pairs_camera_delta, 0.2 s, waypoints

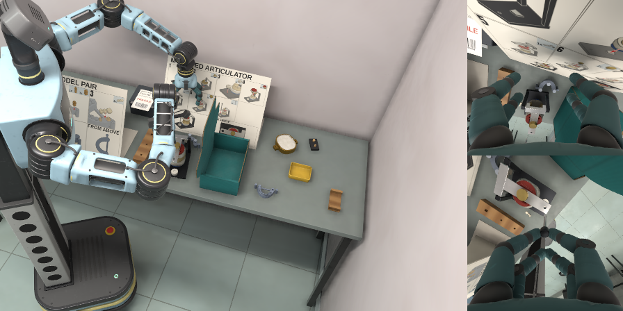R -244 -48 1527, -13 65 75, 42 72 -55, 7, tips 19 -12 130, 19 11 131, -19 6 130, -19 -4 131. L -186 -221 1725, -7 64 77, 99 -2 11, 72, tips 19 44 131, 19 -45 131, -19 -45 131, -19 44 131. Base. Camera 2193, 8 -63 -77

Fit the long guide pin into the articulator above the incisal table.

R: position x=+11 y=+1 z=+10 rotation rx=+0.2 ry=-0.6 rz=+0.5 grip=-7 thumb thumb_x=+0 thumb_y=+18 thumb_z=-8 index index_x=+0 index_y=-27 index_z=-15 middle middle_x=+0 middle_y=-25 middle_z=-16 ring ring_x=+0 ring_y=+26 ring_z=-17 | L: position x=+0 y=+0 z=+0 rotation rx=+0.1 ry=+0.0 rz=+0.0 grip=-1 thumb thumb_x=+0 thumb_y=+0 thumb_z=+0 index index_x=+0 index_y=+0 index_z=+0 middle middle_x=+0 middle_y=+0 middle_z=+0 ring ring_x=+0 ring_y=+0 ring_z=+0 | base forward=+0 left=+0 turn_left=+0.0
